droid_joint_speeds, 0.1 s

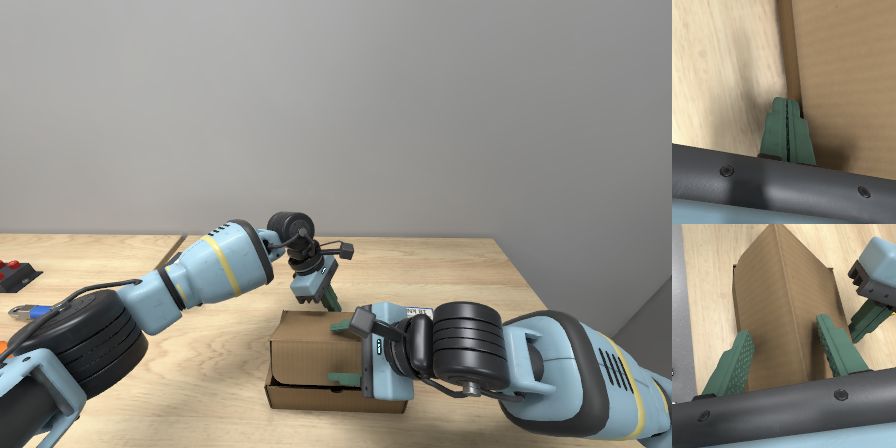R joints 76 36 -64 131 -131 65 -13, 425 -5 149, 37 65 -67, 89 -5 45, 59. L joints 95 12 -74 62 -89 81 -65, 568 1 71, -15 -40 -91, -93 36 0, 0. Torso joints 439. Base. Camera 184 0 550, 83 0 -56, 0 -100 0

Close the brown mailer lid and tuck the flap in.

[-0.23, 0.06, -0.13, 0.12, -0.87, -0.19, -0.13, 0.49, 0.00, 0.00, 0.00, 0.00, 0.00, 0.00, 0.00, 0.95, 0.000, 0.000, 0.000, 0.00]
